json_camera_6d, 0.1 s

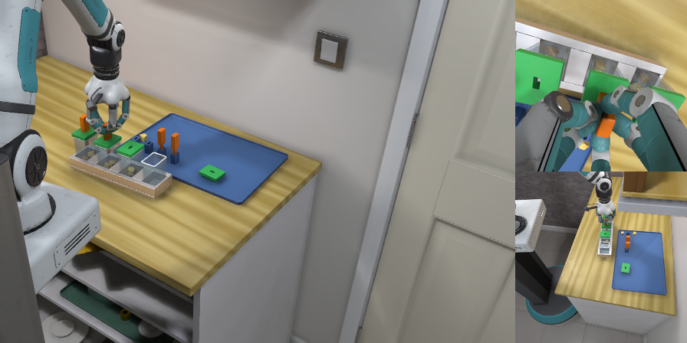R -378 -112 1456, -13 79 60, -45 -58 67, 10, tips 0 -10 144, 14 -7 145, 9 11 145, -9 12 145, -9 -4 145. Base. Camera 894, 8 -82 -56
{"arm": {"position": [-0.378, -0.112, 1.456], "rotation": [-0.881, 0.185, -0.436, -0.455, -0.584, 0.672], "gripper": 0.010, "thumb": [0.000, -0.010, 0.144], "index": [0.014, -0.007, 0.145], "middle": [0.009, 0.011, 0.145], "ring": [-0.009, 0.012, 0.145], "little": [-0.009, -0.004, 0.145]}, "base": [0.000, 0.000, 0.000]}

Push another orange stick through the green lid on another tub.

{"arm": {"position": [-0.380, -0.105, 1.458], "rotation": [-0.880, 0.180, -0.439, -0.456, -0.576, 0.678], "gripper": 0.011, "thumb": [0.000, 0.003, 0.134], "index": [-0.008, 0.002, 0.131], "middle": [-0.005, -0.008, 0.130], "ring": [0.004, -0.006, 0.131], "little": [0.012, 0.003, 0.130]}, "base": [0.000, 0.000, 0.000]}
